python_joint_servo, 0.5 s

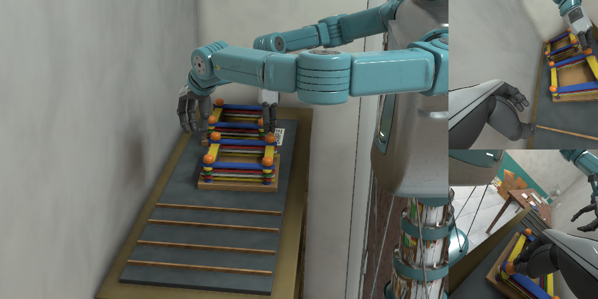R joints 61 47 -67 107 90 -63 -38, 411 -127 116, 0 0 -100, 3 100 0, 0, tips 14 40 125, 23 48 125, 7 50 125. L joints 102 41 -102 85 103 -47 -10, 564 159 220, -1 0 -100, -64 77 0, 36, tips 15 -21 124, 24 -72 126, 6 -72 125. Torso joints 388. Base. Camera 317 1619 834, 11 -91 -41, -99 -12 -1
right.servo_j([1.071, 0.826, -1.173, 1.874, 1.573, -1.107, -0.657])
right.gripper.move(0.000)
right.move_thumb(0.014, 0.040, 0.125)
right.move_index(0.023, 0.048, 0.125)
right.move_middle(0.007, 0.050, 0.125)
left.servo_j([1.781, 0.720, -1.779, 1.491, 1.796, -0.829, -0.169])
left.gripper.move(0.036)
left.move_thumb(0.015, -0.021, 0.124)
left.move_index(0.024, -0.072, 0.126)
left.move_middle(0.006, -0.072, 0.125)
torso.move(0.388)
base.move(0.000, 0.000, 0.000)

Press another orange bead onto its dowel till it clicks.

right.servo_j([1.130, 0.680, -1.150, 1.571, 1.534, -1.102, -0.623])
right.move_thumb(0.014, 0.044, 0.124)
right.move_index(0.024, 0.049, 0.126)
right.move_middle(0.006, 0.049, 0.124)
left.move_index(0.024, -0.072, 0.125)
